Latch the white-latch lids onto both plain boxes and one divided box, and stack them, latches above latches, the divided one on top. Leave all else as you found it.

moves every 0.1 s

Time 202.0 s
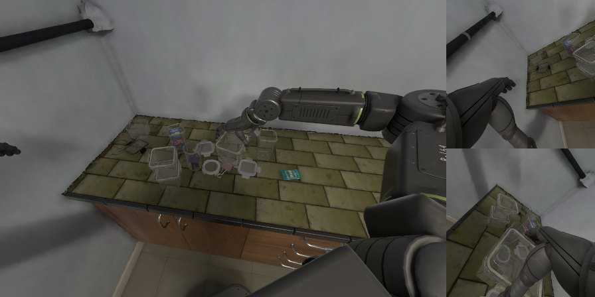C545 R504601356500600500409500542081t513481599i518598599m503597601r490596599l477590585e592546315 L383573299500600500537500407081t512528593i518394593m503393594r489393591l475399575e374542205 E479545

R436483499500482501500
R435483499501482501500
R435483499501483501500e442495523
R435484498501483501500e438497520
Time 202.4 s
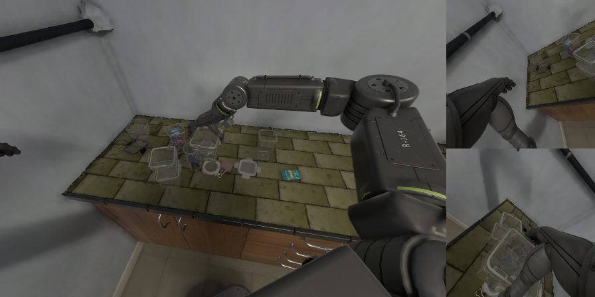C545 R481595356500600500402500521081t513481599i518598599m503597601r490596599l477590585e573544325 L383573299500600500537500407081t512528593i518394593m503393594r489393591l475399575e374542205 E479545

R436484498500482501500e436499516
R436483499500482501500
R437484499501482501500
R438487499501483501500
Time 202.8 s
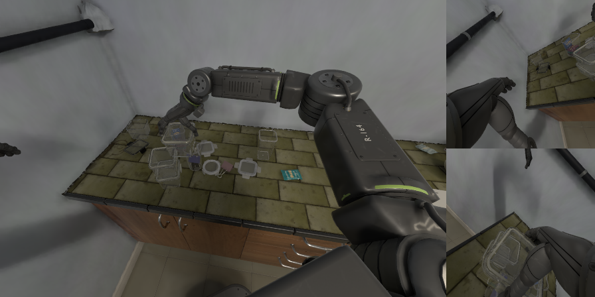C545 R459590356500600500400500500081t513481599i518598599m503597601r490596599l477590585e551544329 L383573299500600500537500407081t512528593i518394593m503393594r489393591l475399575e374542205 E479545

R444496499501484501500
R452505499501487501500
R469513499501491500500i498488504m501495502
R485515499
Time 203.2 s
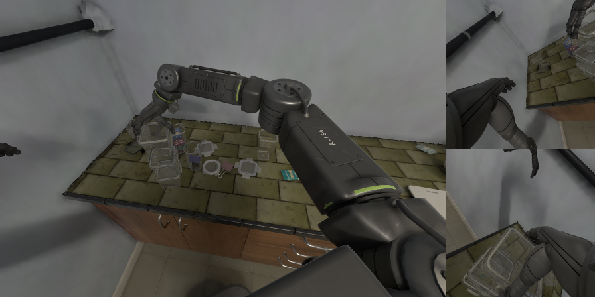C545 R441591355500600500401500483081t513481599i518598599m504597601r490596599l477590585e530548328 L383573299500600500538500407081t512528593i518394593m503393594r489393591l475399575e375542205 E479545

R497511500
R502506500500500501500
hold
hold
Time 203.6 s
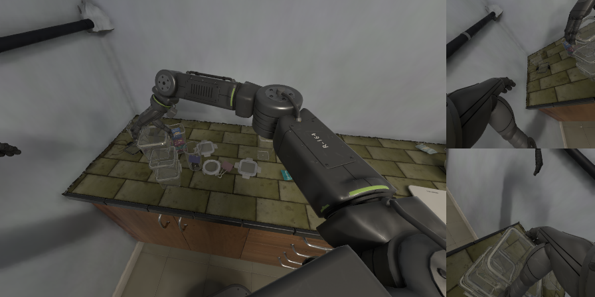C545 R440594355499600500402499482081t513481599i518598599m504597602r490595599l477590585e528551327 L383573299500600500537500407081t513528593i518394593m503393594r489393591l475399575e375542205 E479545

hold
hold
hold
hold
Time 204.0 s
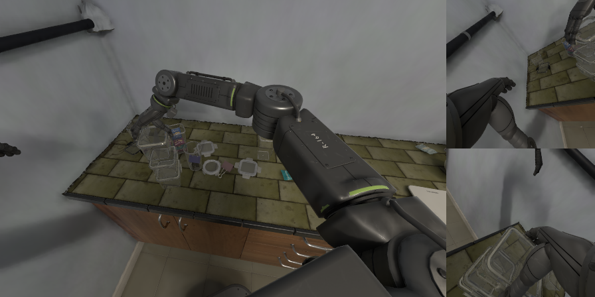C545 R440594355499600500402499482081t513481599i518598599m504597602r490595599l477590585e528551327 L383573299500600500537500407081t512528593i518394593m503393594r489393591l475399575e375542205 E479545

hold
hold
R503499499
R504499499
hold
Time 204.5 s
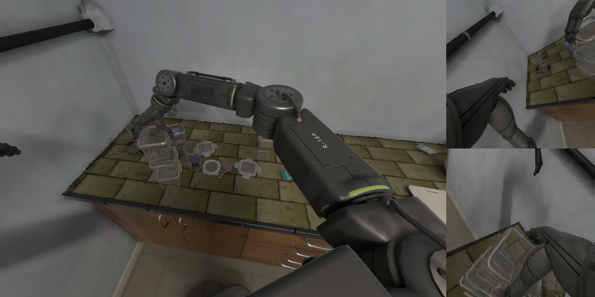C545 R440594355499600500402499482081t513481599i518598599m504597602r490595599l477590585e529551327 L383573299500600500537500407081t512528593i518394593m503393594r489393591l475399575e375542205 E479545

hold
R503498499
Rt499504501m499495501
hold
hold
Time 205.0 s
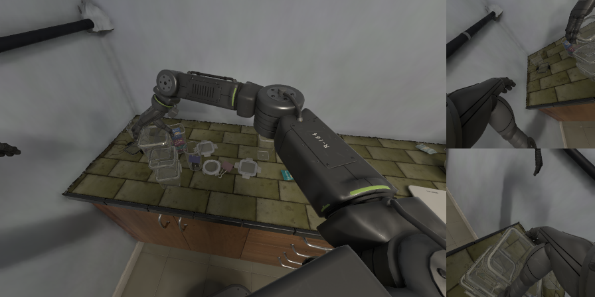C545 R440594355499600500402499482081t514481599i518598599m504597601r490595599l477590585e529551327 L383573299500600500537500407081t512528593i518394593m503393594r489393591l475399575e375542205 E479545

R502502499e498498499
R503507499
R504512498499500500500
R504516498499501500500
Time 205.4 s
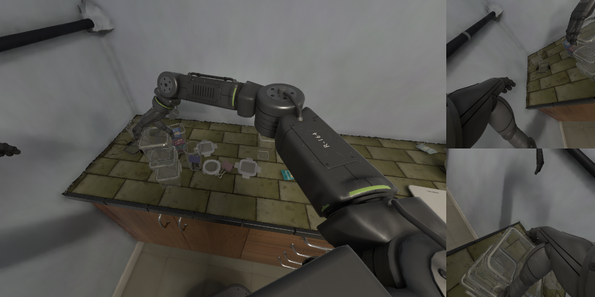C545 R441596355499600500402499482081t514482599i518598599m504597601r490595599l477590585e529550328 L383573299500600500537500407081t512528593i518394593m503393594r489393591l475399575e375542205 E479545

R503515499
R503511499t496503501i499488505
R502506499
hold
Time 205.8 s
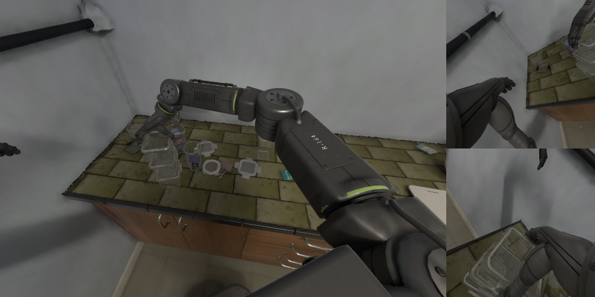C545 R441600355499600499402499483081t513481599i518598599m504597601r490596599l477590585e530553328 L383573299500600500537500407081t512528593i518394593m503393594r489393591l475399575e375542205 E479545

hold
hold
R501499500500500500500
hold
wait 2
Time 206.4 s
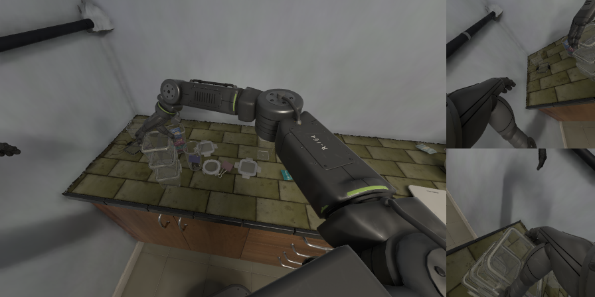C545 R441600356499600499401498483081t513481598i518598599m504597601r490596599l477590585e530553328 L383573299500600500537500407081t512528593i518394593m503393594r489393591l475399575e375542205 E479545

hold
R502499499
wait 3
Rt498503502i499492503m500497501r501498501
R502501498t500501500i500499500m500499500r500499500
Rt500500499i500501500m500501500r500501499l500501499
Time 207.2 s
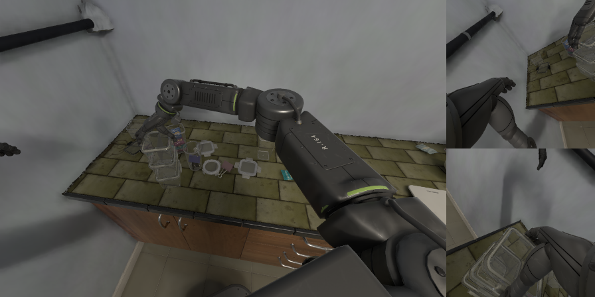C545 R441600356499600499401498483081t513480598i519599599m504597601r490596599l477590585e530553328 L383573299500600500537500407081t512528593i518394593m503393594r489393591l475399575e375542205 E479545

Rt499500499i500502499m500502499r500502499l500502499
Rt499498498i500501499m500502498r501502499l500502498
Rt499497499i500501499m500502498r501502498l500504497
Rt500493495i499506495m500507494r501509493l500508493
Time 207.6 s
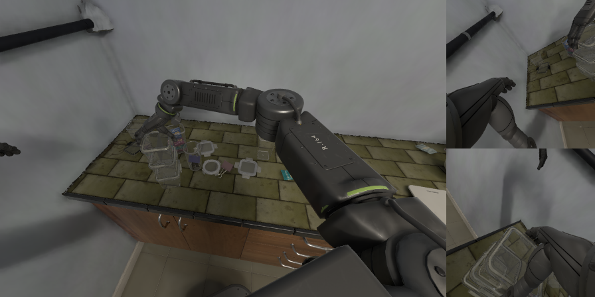C545 R441601355499600499401499483081t512477596i519602597m504600599r490599597l477591584e530553328 L383573299500600500537500407081t512528593i518394593m503393594r489393591l475399575e375542205 E479545

Rt500491493i499508493m500508494r500509493l498516484
Rt500493492i499505495r499509494l498513487
Rt500497497i500501498r499504497l498507492
Rt500501500l500501499
Rt500502503i500499501
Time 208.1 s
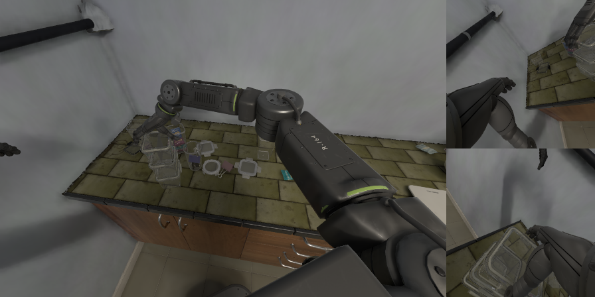C545 R441601355499600499401499483081t512470590i518607592m504608593r489609590l475603573e530553328 L383573299500600500537500407081t512528593i518394593m503393594r489393591l475399575e375542205 E479545

R502498499
hold
R502497499
hold
R502495499
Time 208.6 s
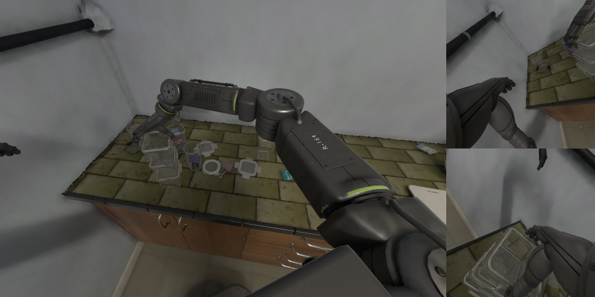C545 R441600355499600499401499483081t512471592i518607592m504608593r489609590l475603572e530553328 L383573299500600500537500407081t512528593i518394593m503393594r489393591l475399575e375542205 E479545

R502489499
R503480499
R506470499501502499500
R516467499501505499500
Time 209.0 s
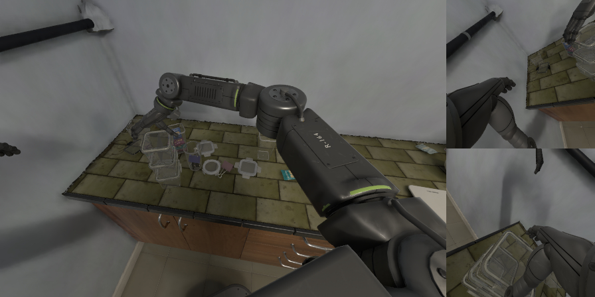C545 R441596355499600499401499483081t512471592i518607592m504608593r489609590l475603572e531550328 L383573299500600500537500407081t512528593i518394593m503393594r489393591l475399575e375542205 E479545

R533472500501511499500e537476503
R551482501501517499500
R562490502500521500500
R566494502500522500500
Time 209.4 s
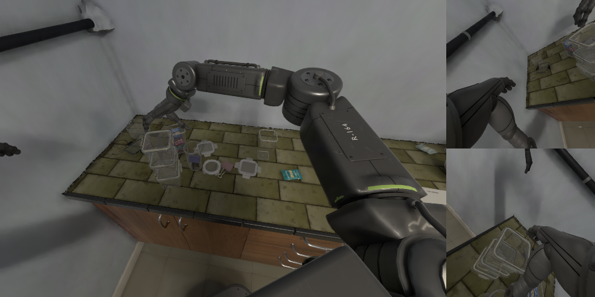C545 R456587356500600501400500500081t512471592i518607592m504608593r489609590l475603572e548542329 L383573299500600500537500407081t512528593i518394593m503393594r489393591l475399575e375542205 E479545

R566496502499522500500
R564497501499522500500e561489486
R563497501499522500500e557491483
R559497501499520500500e551492481
